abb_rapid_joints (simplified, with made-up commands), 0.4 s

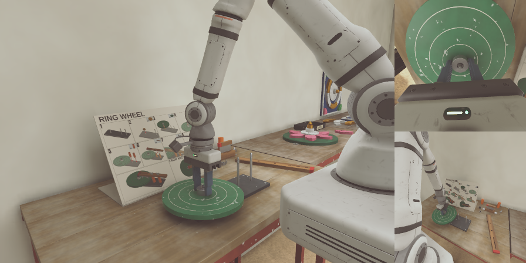R joints -30 34 127 1 19 -66, 416 203 56, 0 0 -100, 100 9 0, 36. Torso joints 534. Base. Camera -136 612 370, 80 -57 -20, -59 -81 -3
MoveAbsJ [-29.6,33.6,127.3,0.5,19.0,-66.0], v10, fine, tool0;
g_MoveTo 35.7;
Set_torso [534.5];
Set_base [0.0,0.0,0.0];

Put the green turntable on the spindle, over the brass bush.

MoveAbsJ [-29.6,33.7,127.3,0.5,19.0,-66.0], v10, fine, tool0;
g_MoveTo 47.7;
